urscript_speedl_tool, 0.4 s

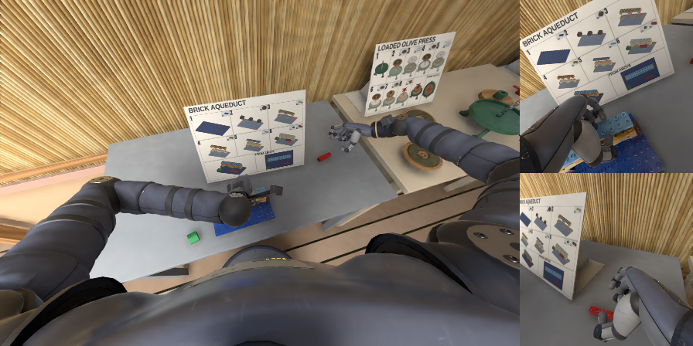R 305 556 456, -57 77 -29, -45 0 89, 28, tips 16 17 106, 16 77 107, 6 44 74, -10 40 66, -21 39 59. L -28 560 239, 23 97 7, 29 0 -96, 16, tips 17 -25 107, 18 -67 108, 6 -45 63, -10 -43 56, -22 -41 51. Base. Head -8 60. Camera 1386, 0 87 50, 100 0 0

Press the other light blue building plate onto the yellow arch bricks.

speedl(in_tool([-0.031, 0.006, -0.024, 0.00, 0.05, 0.00]), a=5) # right
rq_move(179) # right
set_thumb([0.000, 0.000, 0.000]) # right
set_index([0.000, 0.000, 0.000]) # right
set_middle([0.000, 0.000, 0.000]) # right
set_ring([0.000, 0.000, 0.000]) # right
set_little([0.000, 0.000, 0.000]) # right
speedl(in_tool([-0.001, 0.004, 0.034, 0.00, 0.00, 0.00]), a=5) # left
rq_move(253) # left
set_thumb([0.000, 0.000, 0.000]) # left
set_index([0.000, 0.000, 0.000]) # left
set_middle([0.000, 0.000, 0.000]) # left
set_ring([0.000, 0.000, 0.000]) # left
set_little([0.000, 0.000, 0.000]) # left
set_base([0.000, 0.000, 0.000])
set_head([0.00, 0.00])
